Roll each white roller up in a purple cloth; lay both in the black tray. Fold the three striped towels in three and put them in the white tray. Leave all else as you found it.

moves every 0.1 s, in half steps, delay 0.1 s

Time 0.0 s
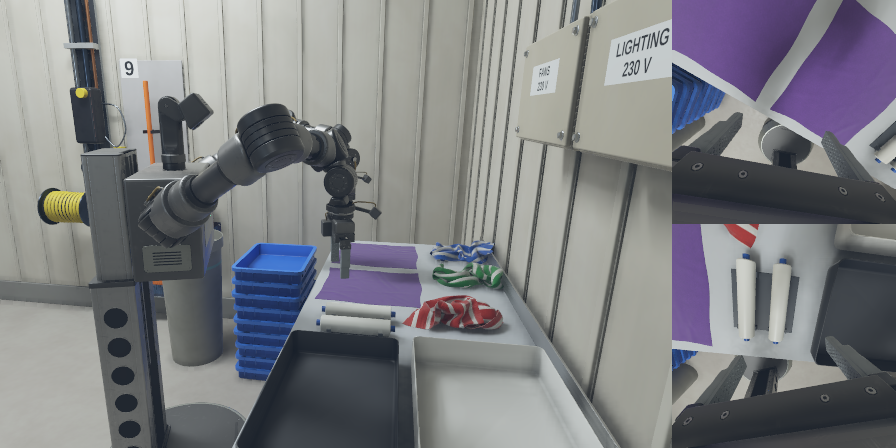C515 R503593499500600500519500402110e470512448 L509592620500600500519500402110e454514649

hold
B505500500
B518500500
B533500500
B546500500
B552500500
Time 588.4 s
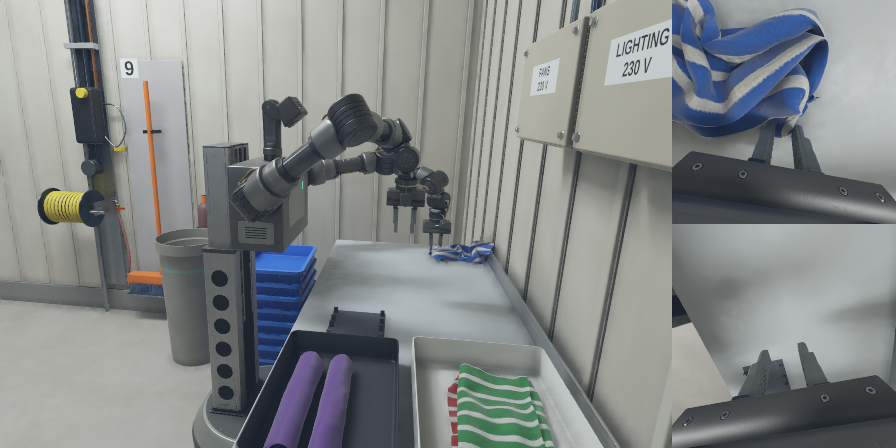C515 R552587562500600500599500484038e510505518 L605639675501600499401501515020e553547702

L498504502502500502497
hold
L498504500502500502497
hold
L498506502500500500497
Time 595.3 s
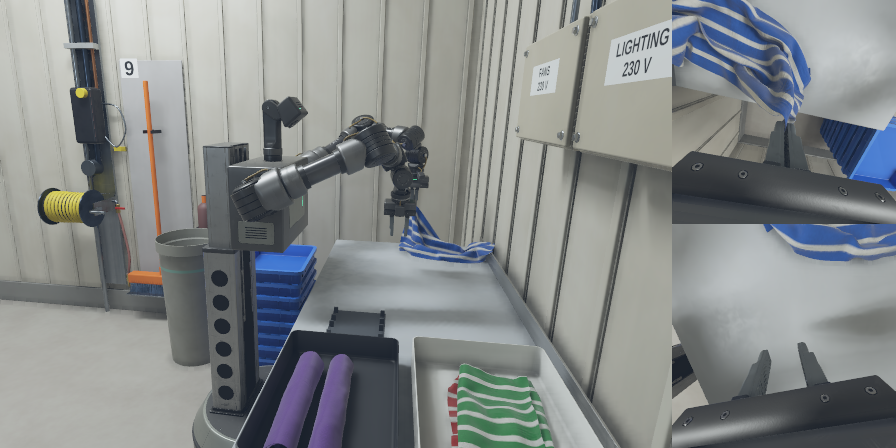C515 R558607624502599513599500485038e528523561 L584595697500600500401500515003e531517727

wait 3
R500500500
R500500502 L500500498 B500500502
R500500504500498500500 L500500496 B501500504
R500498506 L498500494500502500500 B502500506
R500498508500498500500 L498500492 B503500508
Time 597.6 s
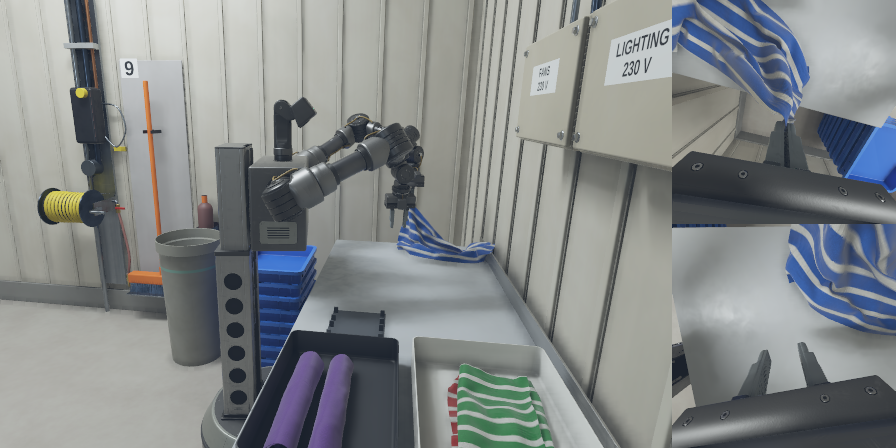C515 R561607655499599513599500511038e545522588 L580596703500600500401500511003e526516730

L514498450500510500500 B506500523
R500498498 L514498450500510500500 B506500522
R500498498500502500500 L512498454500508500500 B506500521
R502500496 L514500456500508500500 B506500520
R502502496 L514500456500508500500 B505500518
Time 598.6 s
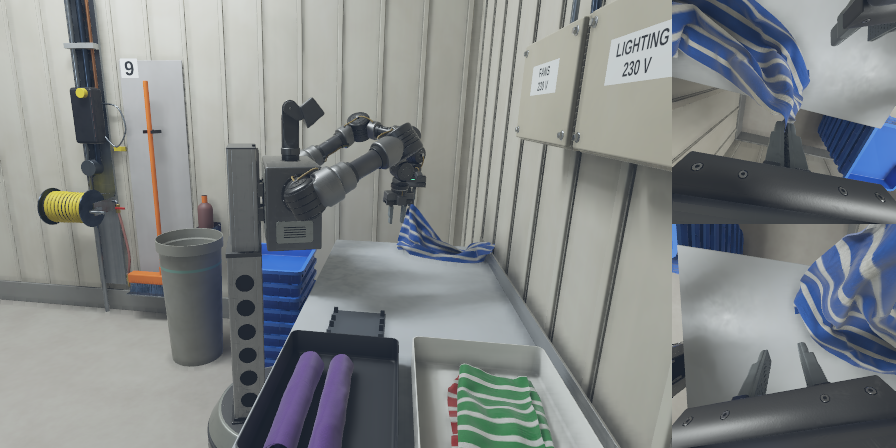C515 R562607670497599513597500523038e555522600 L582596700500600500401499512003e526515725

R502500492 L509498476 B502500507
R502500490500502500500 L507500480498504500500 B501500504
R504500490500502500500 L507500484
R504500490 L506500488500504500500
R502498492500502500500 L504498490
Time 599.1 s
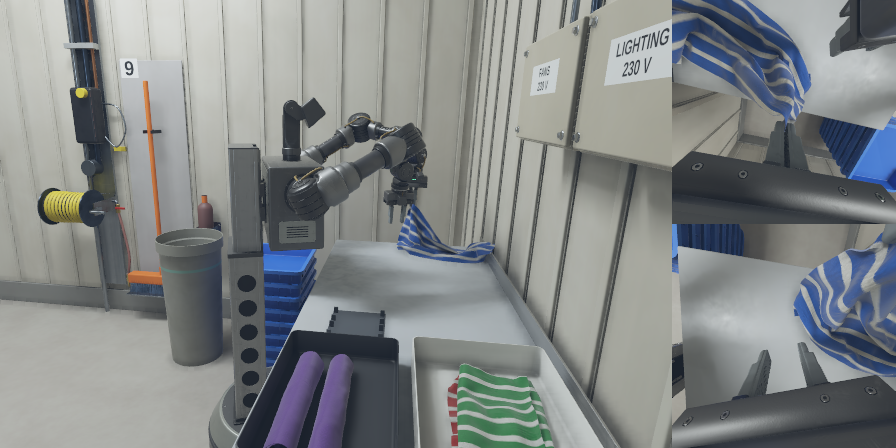C515 R563607670497599513597500523038e557522600 L583596698500600499401500514003e527515723

L502498494
hold
R502500500 L500500500
hold
hold
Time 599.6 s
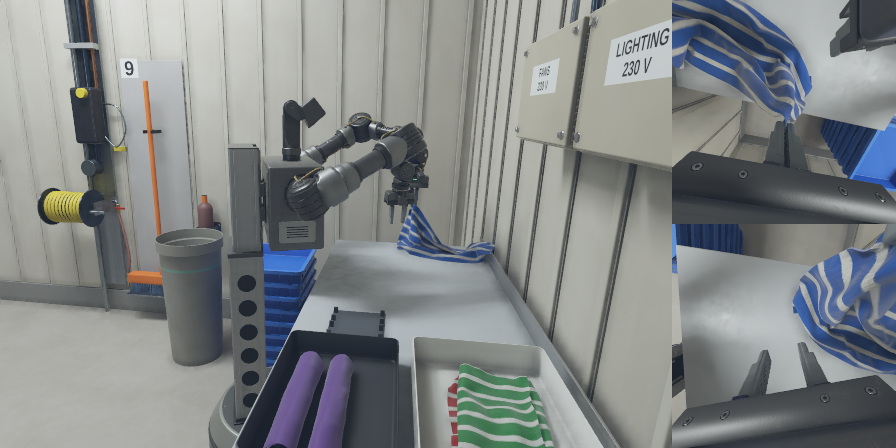C515 R563607669497599513597500523038e557522599 L584595697500600500401500515003e527515722

hold
R500504502500498498504 L502500502492500502500
R500510506500494498500 L502502504484500501500
R500520512500488496500 L504504508478500503500
R501526516498486494500 L506506508474500503500
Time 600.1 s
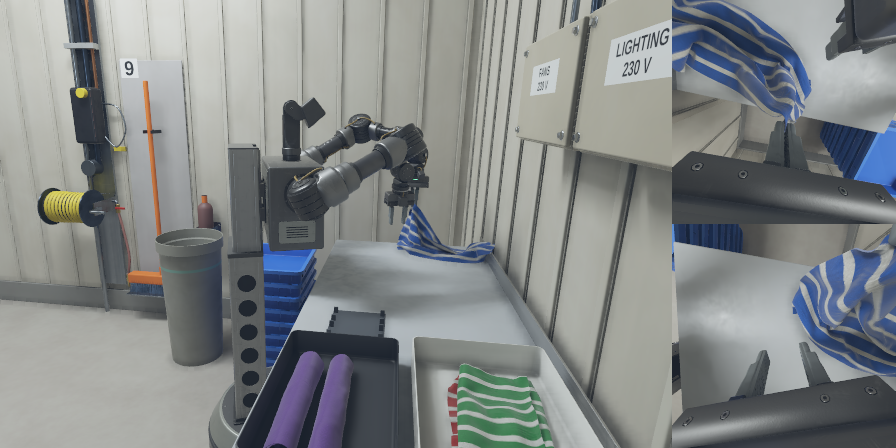C515 R563609670498599513596498526042e557523601 L584596698499600491401500515003e527517726

R501530518498484492500 L506506508472500505500
R503530520498484492500 L506506508470500505500
R505532522498482490500 L506506508468500505500
R507536522498482490500 L506506508468500505500
R511538526496480490500 L506506508470500505500
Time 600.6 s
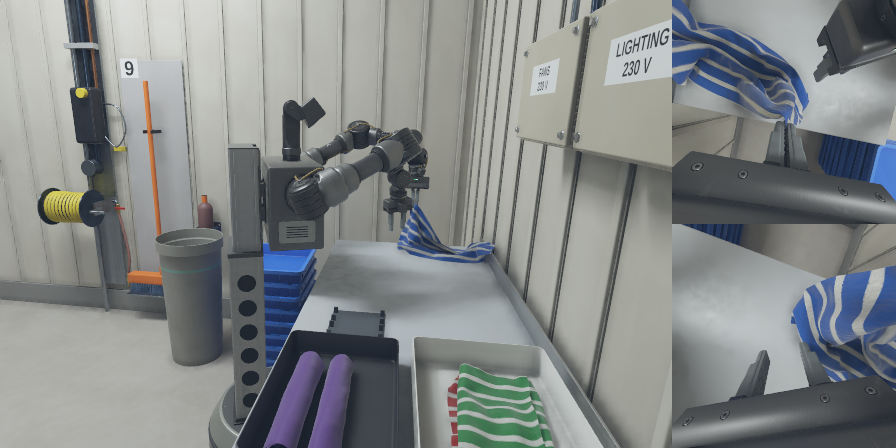C515 R564617675504599511591492541042e554527608 L586598700495593465401500515003e526525734

R515540529494480490500 L506506506472500505500
R517538529494480490500 L504504506476500503500
R515536527496482490500 L502502506482500503500
R513524522498486492500e495538524 L502500502490500502500
R508516514498490494500e506548514
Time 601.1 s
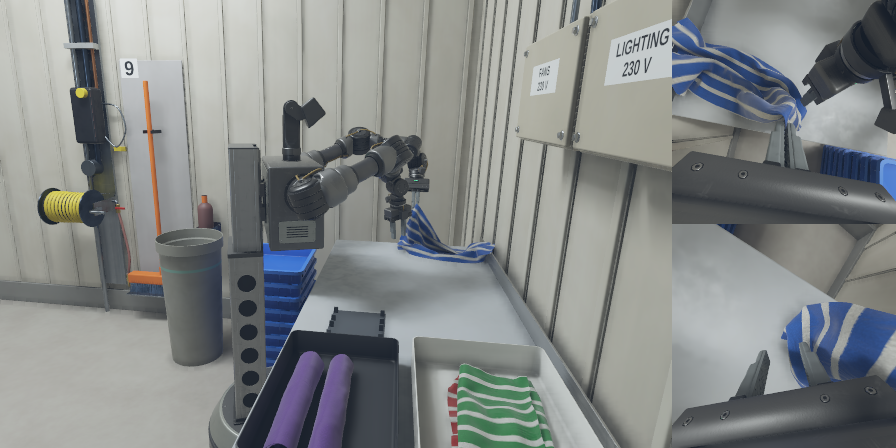C515 R568626682510599508582487556042e550535619 L587599702492585448401500515003e526530737

R504510504e506534508
Re502514504
hold
hold
hold
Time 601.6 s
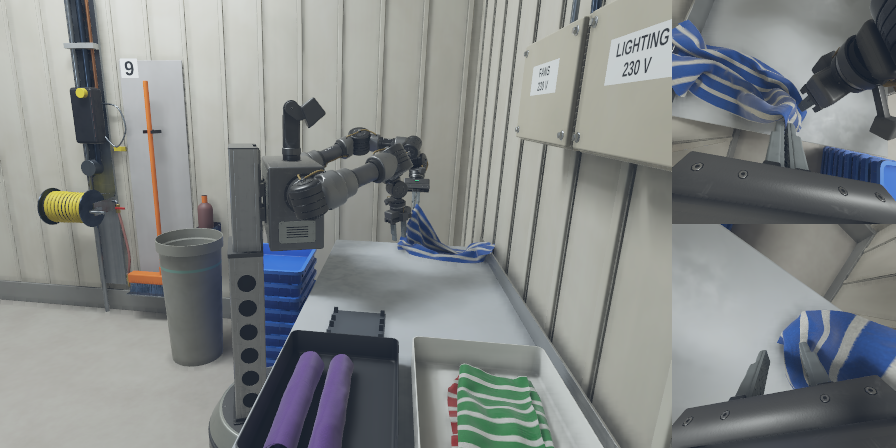C515 R568627683511599508581486557042e550540619 L587598701492585448401500515003e526531737

hold
R502508500500498500500e504514500 L500500500
R502518502e508532502
R504526504500496500500e510546502
R506530504500496502500e510562504
R506532504500496502500e508578506
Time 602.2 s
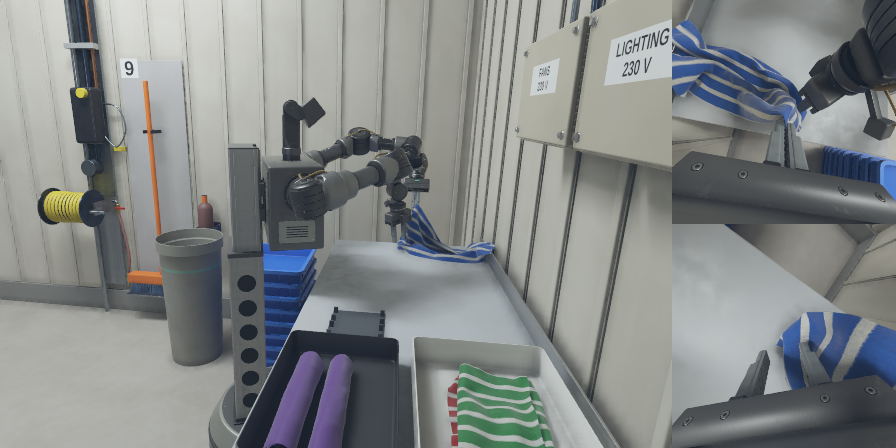C515 R569631684511599508580486559042e552548620 L587599701492585448401500515003e526531737

R504532502500496500500e504582506
R504528498500496500500e504568500
R504524498e502550502
R502514498500498500500
hold
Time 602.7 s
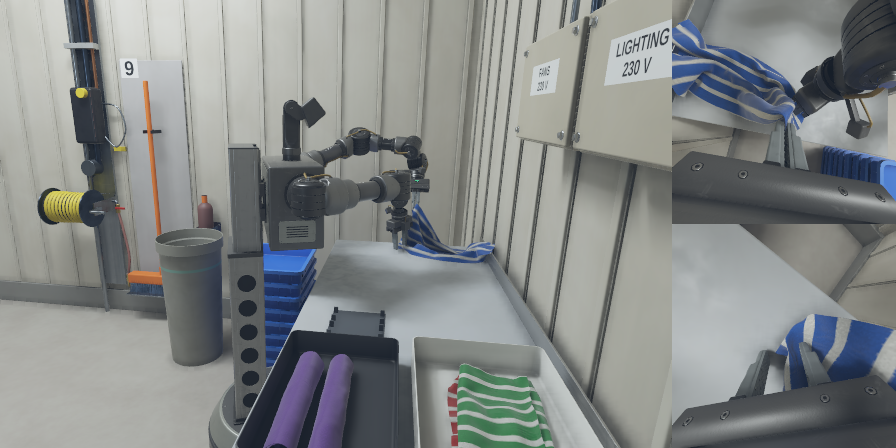C515 R570638684509599508578487561042e553563620 L587599701492585448401500515003e526530737

hold
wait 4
R500502500500500500497
hold
hold
R500502500500500500497
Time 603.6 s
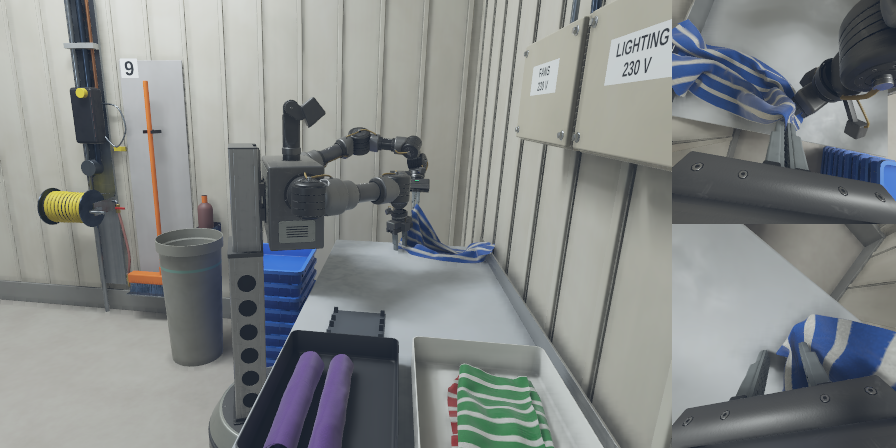C515 R570638684509599508578488562039e553563620 L587599701492585448401500515003e526530737

hold
R500500500500500500497
hold
R500500500500500500497
hold
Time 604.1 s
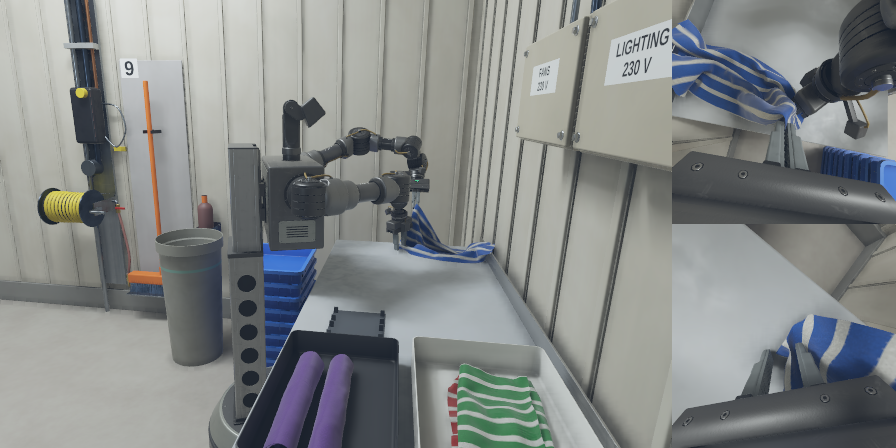C515 R570638684509599508578488562029e553563621 L587599701492585448401500515003e526530737

R500500500500500498497
hold
R500500500500500500497
hold
R500500500500500500497
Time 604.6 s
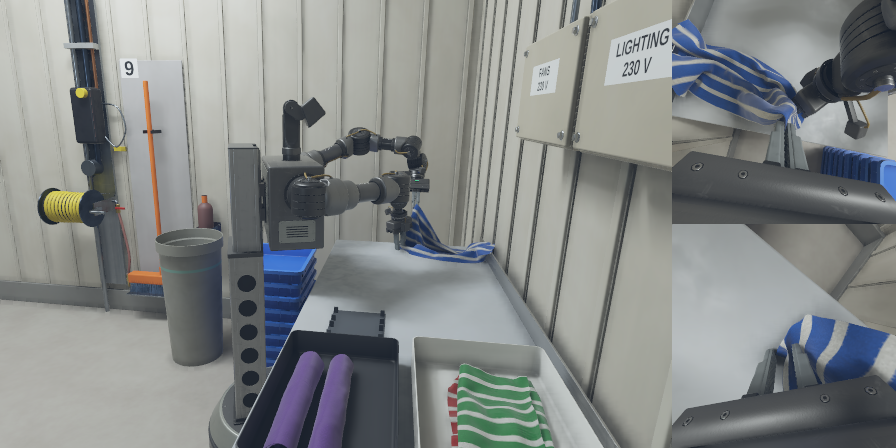C515 R570639684510599508578488562024e553563621 L587599701492585448401500515003e526530737

hold
R500500500500500500497
hold
R500500500500500500497
hold
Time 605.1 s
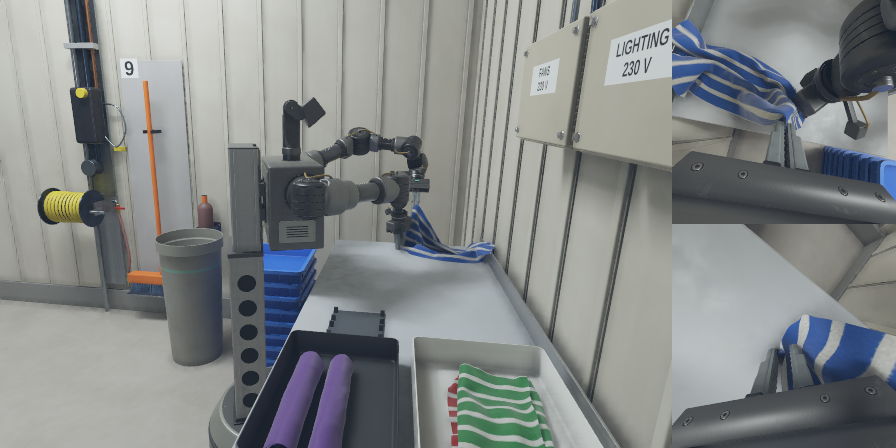C515 R570639684510599508578488562015e553563621 L587599701492585448401500515003e526530737

R500500498500500500497
hold
R500500500500500500497
hold
R498500500500500500497
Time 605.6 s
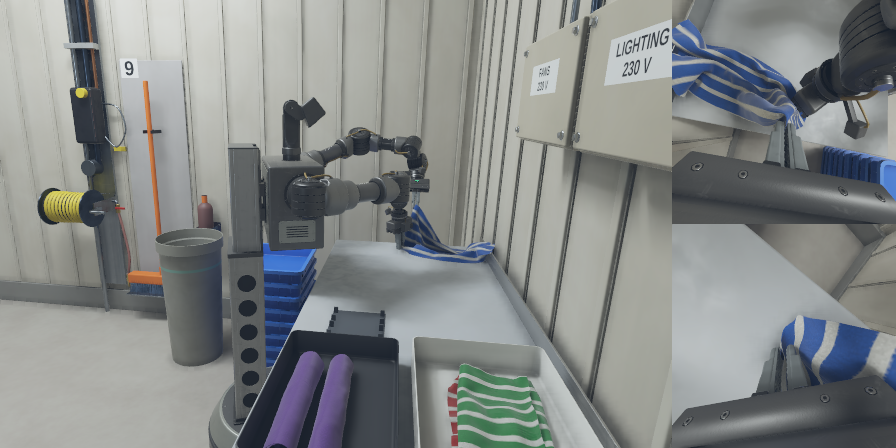C515 R570638684510599508578487562009e553563621 L587599701492585448401500515003e526530737

hold
R500500498500500500497
hold
R500502500
R500502500500500500507
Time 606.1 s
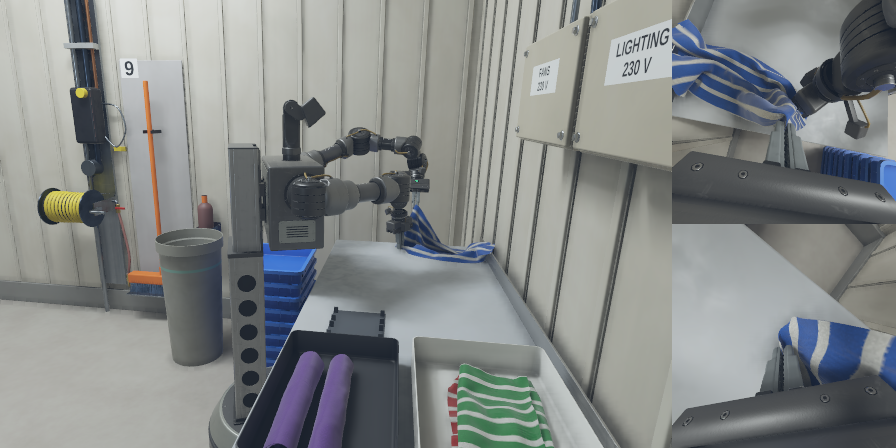C515 R570638684510599508578487562003e553563621 L587599701492585448401500515003e526530737

hold
R500502500
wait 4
R500502500500500500490
hold
hold
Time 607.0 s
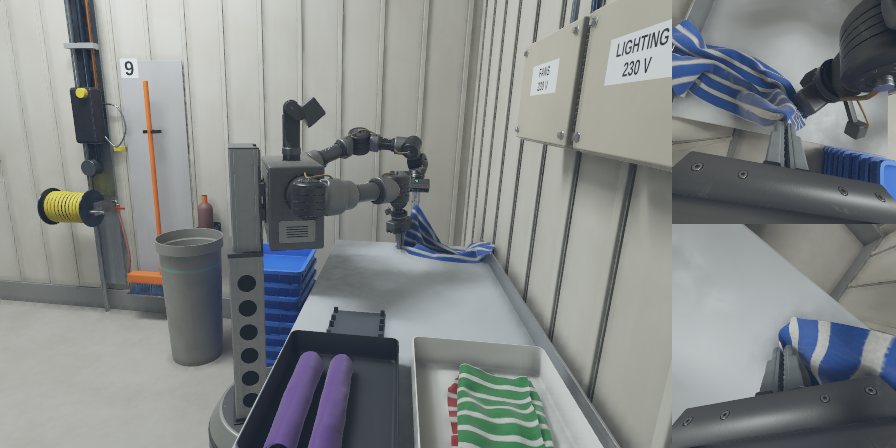C515 R570639684510599508578487562003e553563621 L587599701492585448401500515003e526530737

hold
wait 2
R498494496 L500498500500498500500
R496484490502498502500 L498496500500498502500
R493472484502494502500e523474473 L498494502500496502500
R491462476502492500500e525460465 L498490500502494502500
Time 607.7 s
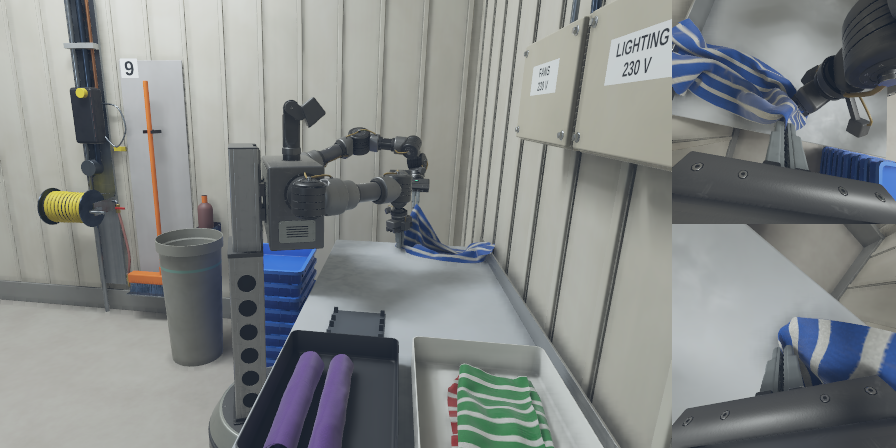C515 R570636682509599509577487563003e555561618 L587598702492585448401499513003e526530737

R491456472500492500500e523456465 L496488500502492504500
R491454470500492502500e521456465 L494488502504492506500
R493458470500492502500e519456465 L494490502504490506500
R495464468500490502500e517458465 L492492500506488506500
R495464464500488502500e515452463 L488490498508486508500
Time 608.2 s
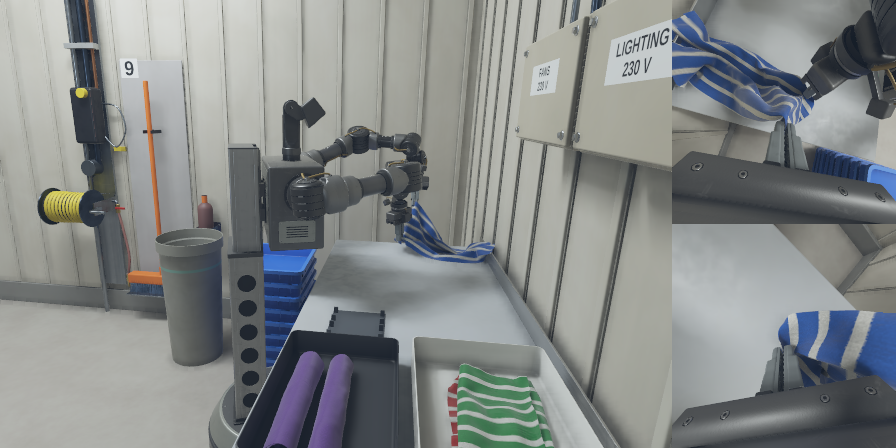C515 R568625675508599510572487568003e561550608 L585596702493586450400494505003e525529738

R495464460498488502500e513448458 L486488496508484508500
R493464458498486502500e512450456 L486488494510480508500e486484508
R493464458500484502500e510450456 L486488496510478510500e484478505
R493462458500484502500e508448456 L484488493510478510500
R495460458498484502500e501444458 L484486491510476510500
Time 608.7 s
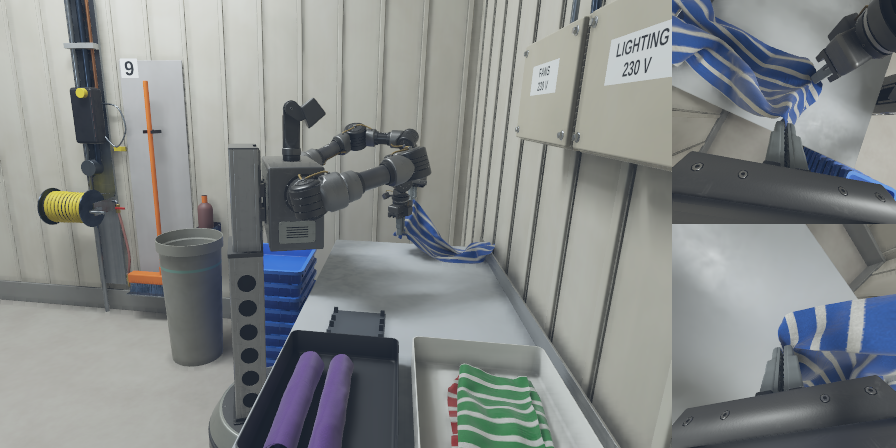C515 R566616664506599511563488577003e564537597 L582593701493589456402486487003e522525739

R497460460498484502500e497444462 L486486490512476510500
R497458462498484502500e493440462 L488484488512476510500e492476492
R501456462498482500500e489440462 L489482484512476508500e492472490
R503454460498480500500e489448460 L487480480514474508500
R503454460498480502500e493458460 L487478478514472508500e495474484
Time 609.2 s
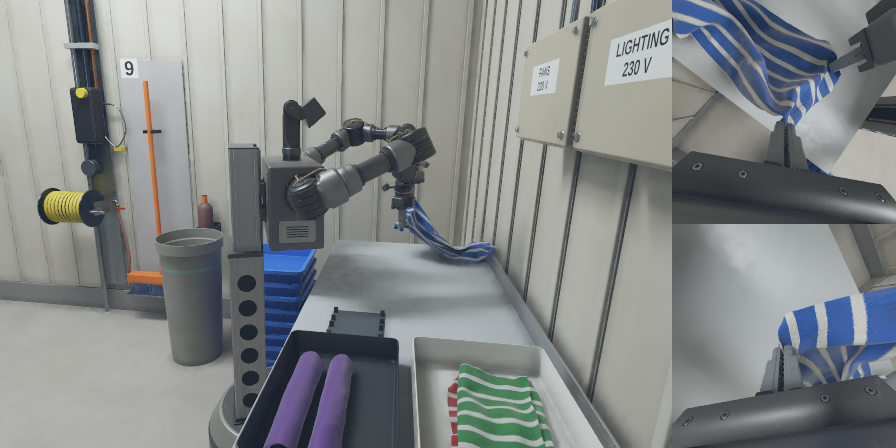C515 R567605654504599510550489586003e562522587 L579589697495593464409481464003e520520738

R507452460498480502500 L487476476514472508500e495466480
R509452462498480500500 L487476476516472507500e495468478
R509452462496480500500e483456467 L487476474516470507500e497468474
R507452464496480500500e475450471 L487474472514470506500e495466470
R509450464496478500500e475452471 L487474474514470506500e495466470
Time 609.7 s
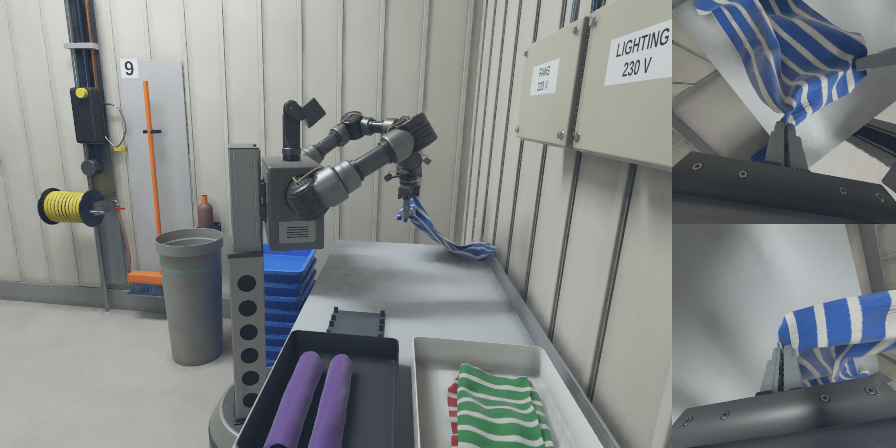C515 R569593645502600508534492594003e559511578 L576582690496597476423482439003e519511732

R509454466498478500500e481462473 L487474474514470504500e495468470
R511456470498480500500 L487474474512470504500e493466468
R509458472496482500500 L487476476510470504500e493468470
R507458474496482500500 L487476478510470504500e491470470
R505458478496480500500 L487474480510470502500e487468472
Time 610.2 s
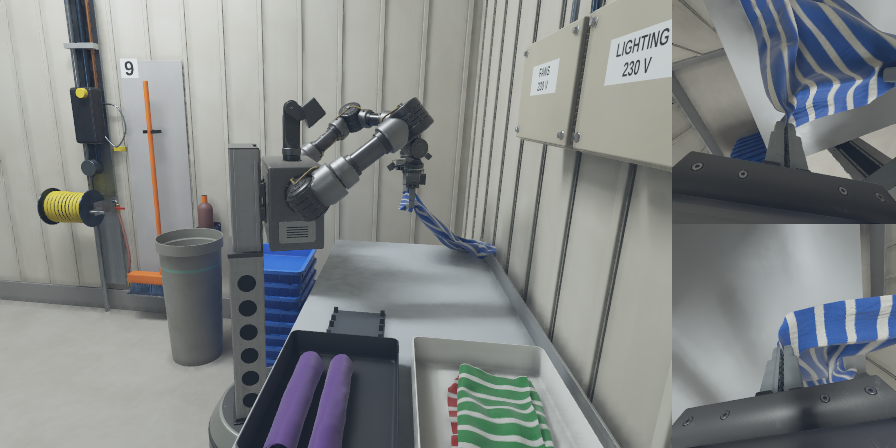C515 R571581637501600506517494598003e554503572 L572576684498599485443487419003e517503724

R507460478496480498500 L485472479510468500500e487472478
R507458478496480494500 L485470479508466498500e485476483
R507458480494478494500e464462495 L483470479506466496500e480474485
R505456482494478492500e454456500 L483468479506464494500e474470485
R505456482494478490500e456458500 L483466479506464492500e476472487
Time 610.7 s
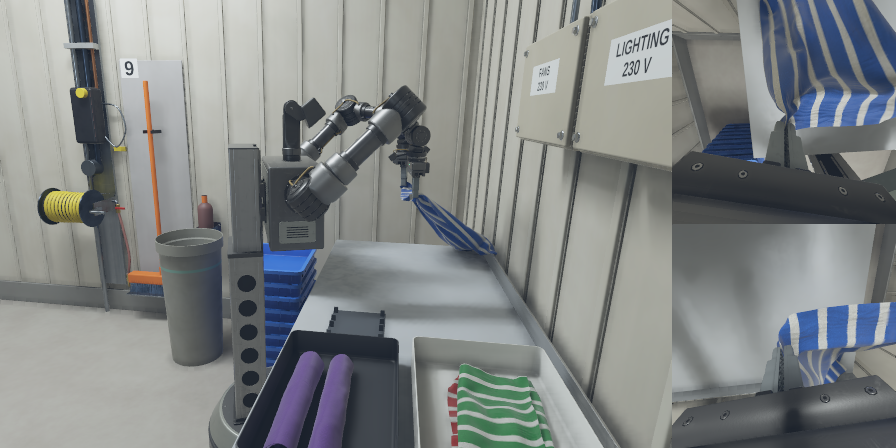C515 R573571632504600503498498600003e546494571 L569569679503600492470494405003e513496719

R505460482494478490500e464466499 L483468479504466492500e480478491
R507464482492480492500 L487470482502468492500
R504470486494484492500 L488476486502472492500
R504476490494486494500 L490480490502478492500
R502482492496490494500 L492484492500484494500
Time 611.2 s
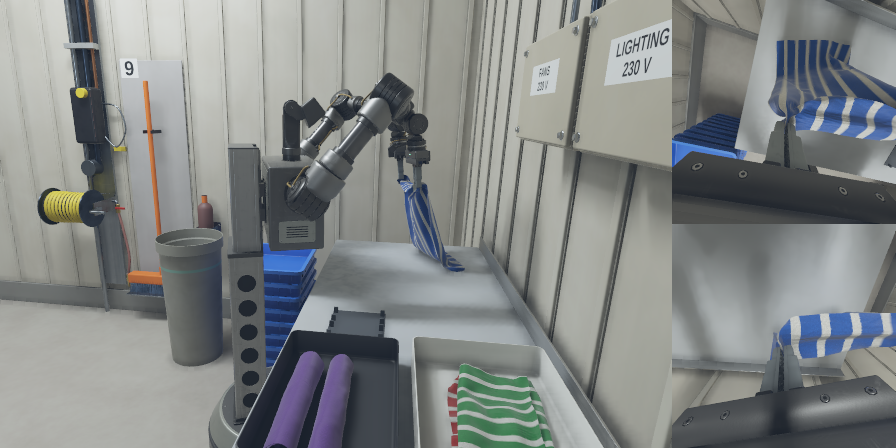C515 R574562628511599499482503598003e538487571 L565562674512599497495498400003e508491717

R500486494498494496500 L494490494500488496500
hold
R502498500
L500500500
hold
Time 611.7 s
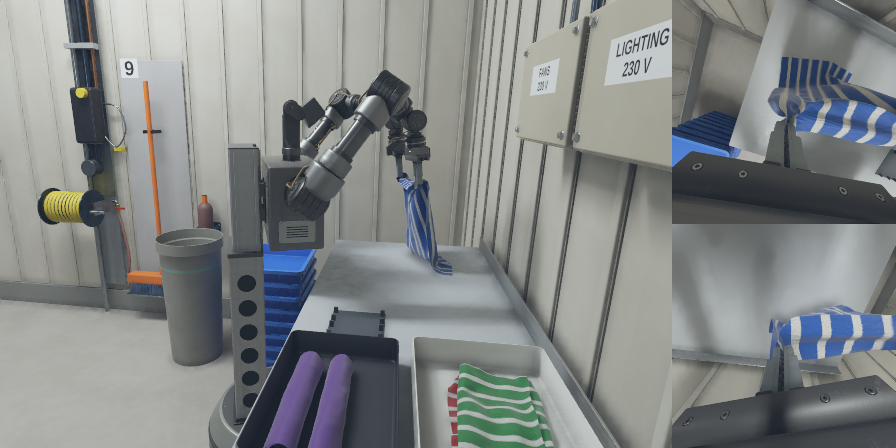C515 R574560627513599498479504598003e537486570 L565560674514599498501498400003e508491717

hold
hold
hold
hold
hold
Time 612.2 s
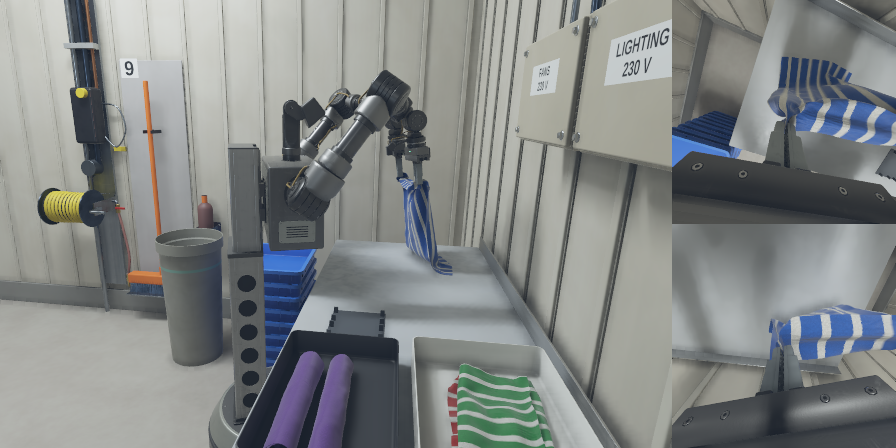C515 R574560627513599498479504598003e537486570 L564560674514599498500498400003e508491717

hold
hold
hold
hold
hold
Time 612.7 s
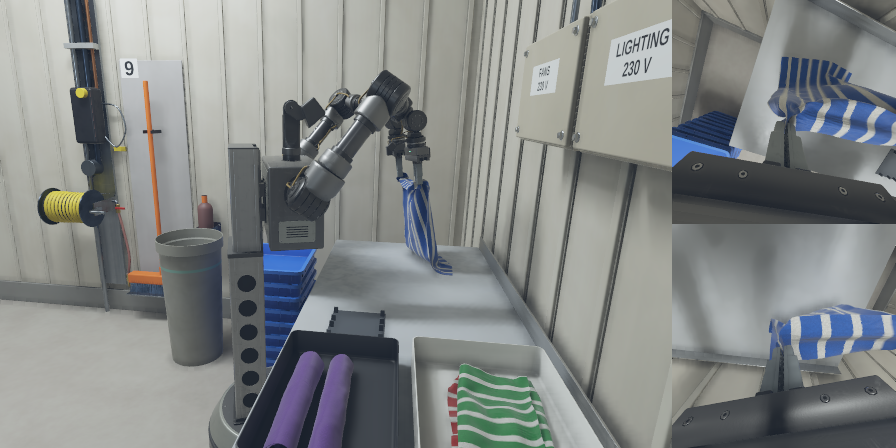C515 R574560627513599498479504598003e537486570 L564560674514599498500498400003e508491717

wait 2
R498500498
R496506498 L496506498500502500500
R492514496500502502500 L490514496502506502500
R484526491502504504500 L484526491502510504500
R478534489502508504500 L478536489504514504500
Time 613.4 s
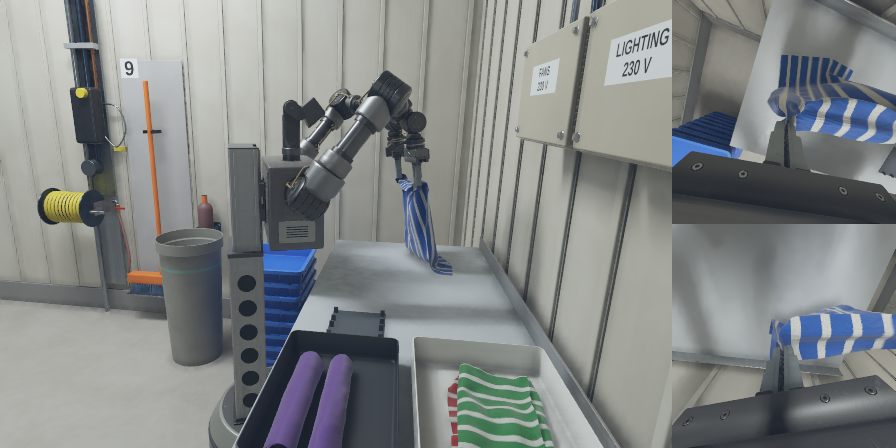C515 R573563627512599499481504598003e539487569 L563563673513599498497499400003e509492718

R472544485502510506500 L472544487504520506500
R469550485504510508500 L469548485504522506500e512512502
R465556483504512508500 L467554483504522508500e516514501
R465556483504512508500 L465556483504522508500e520516499
R467554483504512508500 L465554483504522508500e522520499
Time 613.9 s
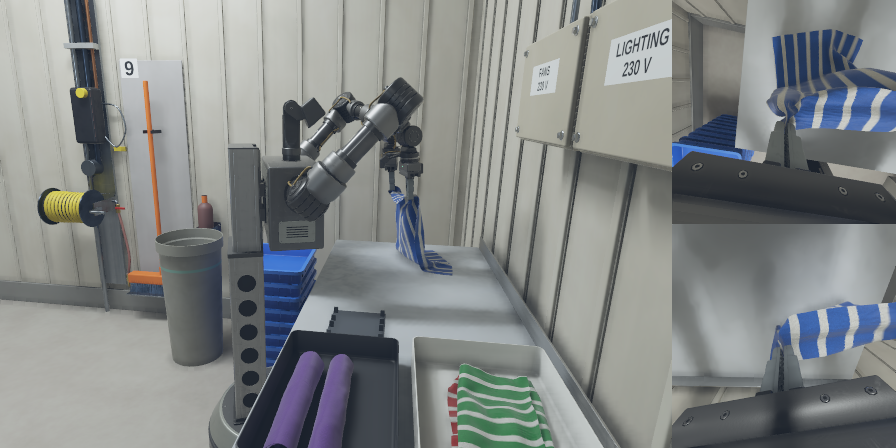C515 R565576622506600500491500600003e546493561 L555576669507600500478501402003e513495719

R469552485502512508500 L467552485502518508500e522520499
R468548487500512508500 L468550487502516508500
R470546489500510506500 L470548489500514506500
R470546487500512506500 L470546489500514506500
R470546487500512508500e518524493 L472546487498512508500
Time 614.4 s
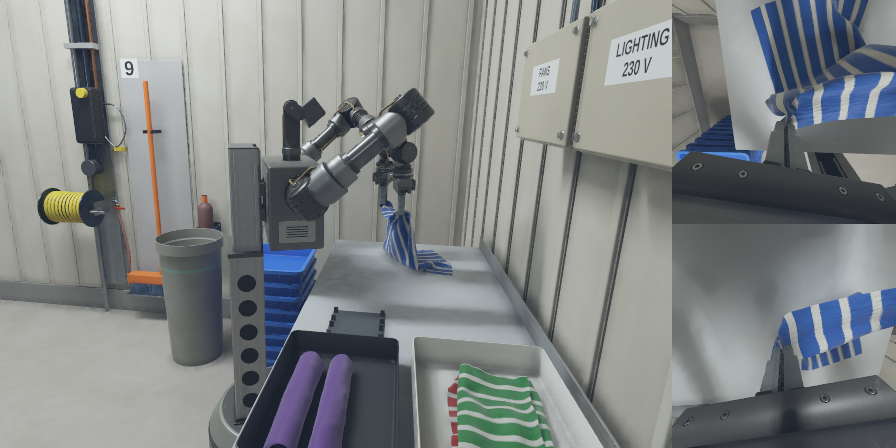C515 R557589619500600501501499600003e553500558 L547589665501600501464501407003e518501718

R470546487500512508500e518524499 L470546487498512508500
R470546487498512508500e520526501 L470546487498512508500
R470546489498512508500e522528503 L470544489498512508500
R470546489496512510500 L470546489496512508500
R472544489496512508500 L470546489496510508500
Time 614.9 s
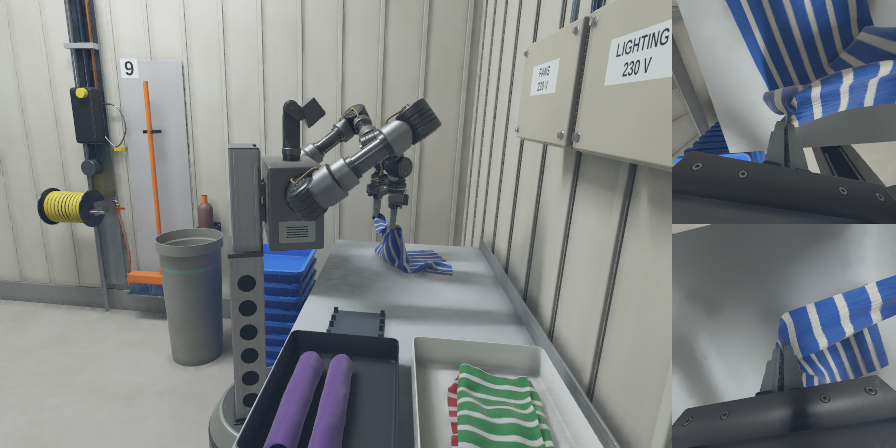C515 R549601616493600499512502599003e558507558 L540601662494600499454496411003e524508718

R470544489498512508500 L470544489498510508500
R470546487498512508500 L470544487498510510500
R469548485498512510500 L469546485496510510500e522530491
R466550487496512510500 L466550487496508510500
R464550487496512512500 L464550489496508510500
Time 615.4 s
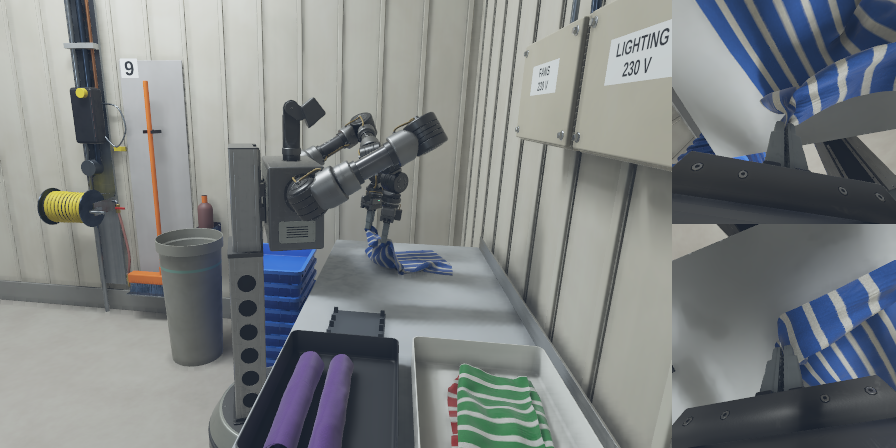C515 R542613612485599497522506597003e564516559 L532613659485599497448490415003e531516716

R468546489496512510500 L468546489496508510500
R472540489496510508500 L472542489498508510500
R478530491498508506500 L478532489498506508500
R484520493498504506500e506514504 L484520493498504504500
R492510496 L490510498
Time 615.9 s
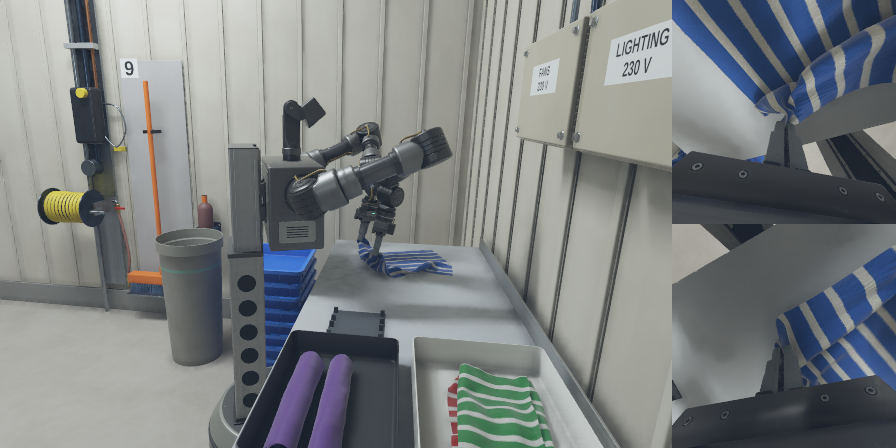C515 R535622610478597496529511595003e568524561 L525622656478597495444483419003e536525715

R496504500
R498500500500502500500
hold
hold
hold
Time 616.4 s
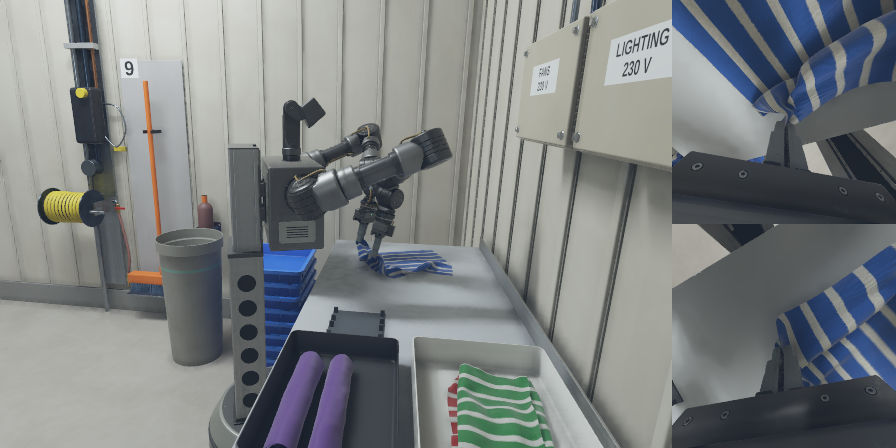C515 R535623610477597496529511595003e568524561 L525623656478597495444483419003e536525715

R500500502500500500535 L500500500500500500535
hold
R500500500
hold
hold
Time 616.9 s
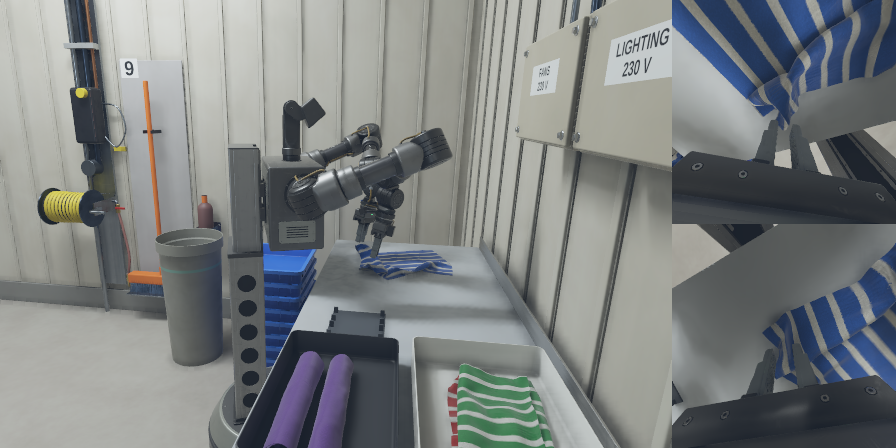C515 R535623610477597496529511595038e568524561 L525623656478597495444483419032e536526715

hold
hold
hold
R500498500 L500498500
R502488498500504498500 L502488504500502500500
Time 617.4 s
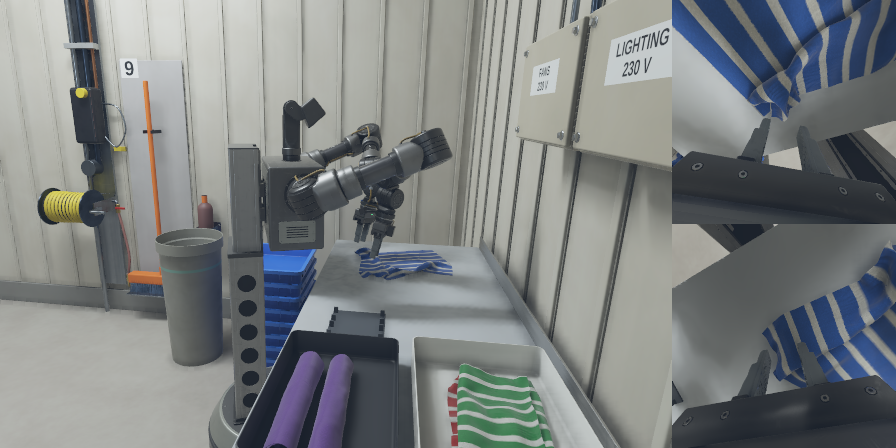C515 R535623610477597496529511595038e568524561 L525623656478597495444483419038e536525715

R506476494498510496500 L506474508500506498500
R512460490496518496500 L510458512498508496500
R518448489496524494500 L511450516498512494500
R522450489496528492500 L515452519498514494500
R524464491494530494500 L517464519500514494500
